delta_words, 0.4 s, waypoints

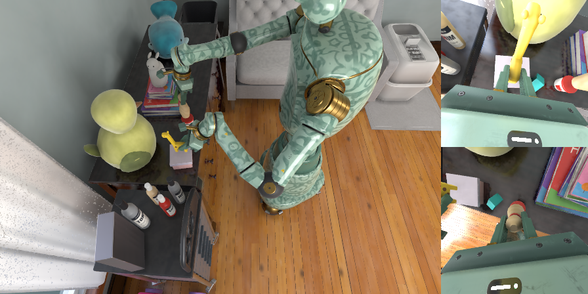R -220 779 744, -20 97 -11, -46 1 89, 29. L -211 835 543, -69 72 5, 6 -1 100, 21. Camera 1833, -5 84 53, 100 6 0

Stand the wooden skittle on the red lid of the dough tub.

R right 1 down 10 away 2 ccw 1 close 29 L down 10 away 2 close 21
